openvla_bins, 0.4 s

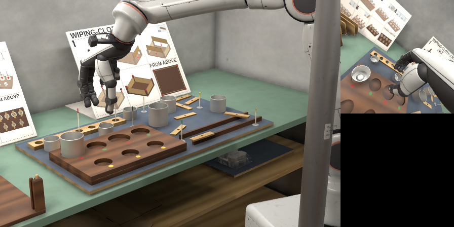R -191 -29 1488, 1 94 33, -66 -25 71, 61, tips 21 25 177, 34 108 179, 9 108 178, -14 57 93, -30 55 84. Base. Camera 1413, -1 -94 -34

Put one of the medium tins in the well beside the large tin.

167 112 189 128 128 128 115 128 128 128 128 128 128 128 128 128 128 128 128 128 128 128 128 128 128
